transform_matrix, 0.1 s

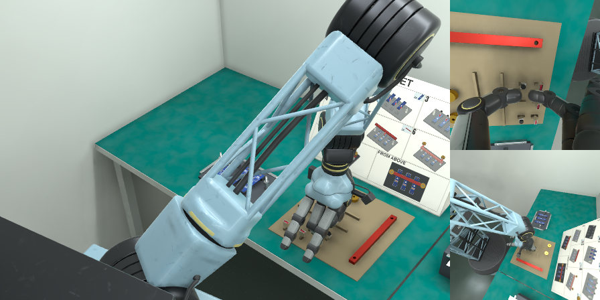R 607 -75 35, -9 2 -100, -97 22 9, 10, tips 0 -18 158, 30 122 159, 0 16 160, -30 125 157. Camera -319 -404 1022, 67 43 -61, 50 -86 -6
matrix: -0.216 -0.972 -0.089 0.607 -0.976 0.215 0.022 -0.075 -0.002 0.092 -0.996 0.035; gripper: 0.010; thumb: 0.000 -0.018 0.158; index: 0.030 0.122 0.159; middle: 0.000 0.016 0.160; ring: -0.030 0.125 0.157

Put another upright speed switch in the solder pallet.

matrix: -0.217 -0.972 -0.089 0.607 -0.976 0.216 0.022 -0.076 -0.002 0.092 -0.996 0.033; gripper: 0.011; index: 0.030 0.126 0.156
